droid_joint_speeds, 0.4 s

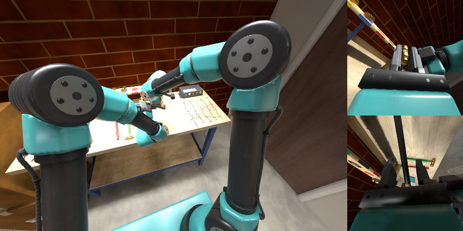R joints -24 25 112 -32 29 136, 614 -84 199, 38 21 -90, -92 5 -38, 48. L joints -38 43 124 26 -99 19, 581 -20 233, 92 -4 38, -31 -68 66, 19. Camera 48 -27 626, 69 -23 -69, -32 -95 0

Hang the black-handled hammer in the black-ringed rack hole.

[0.01, -0.11, 0.00, 0.08, 0.10, -0.15, 0.49, 0.00, 0.00, 0.00, 0.00, 0.00, 0.00, 0.99]
